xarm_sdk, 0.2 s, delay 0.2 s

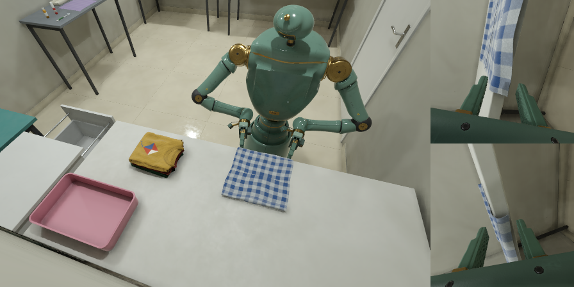R 404 -129 -2, 97 15 -21, -21 2 -98, 44. L 393 132 -5, 97 -14 -21, -21 1 -98, 44. Base. Camera 1157 0 964, -59 -22 -78, -31 95 -3
right.set_servo_cartesian([403.8, -128.8, -2.2, -102.1, 2.8, -81.7])
right.set_gripper_position(340)
left.set_servo_cartesian([393.0, 131.9, -4.8, -101.9, -1.1, -97.8])
left.set_gripper_position(341)
base.move(0.0, 0.0, 0.0)

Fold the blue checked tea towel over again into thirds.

right.set_servo_cartesian([417.6, -127.5, -2.3, -102.1, 2.8, -81.7])
right.set_gripper_position(294)
left.set_servo_cartesian([411.7, 133.0, -3.7, -101.9, -1.1, -97.8])
left.set_gripper_position(295)
base.move(0.1, 0.0, 0.0)
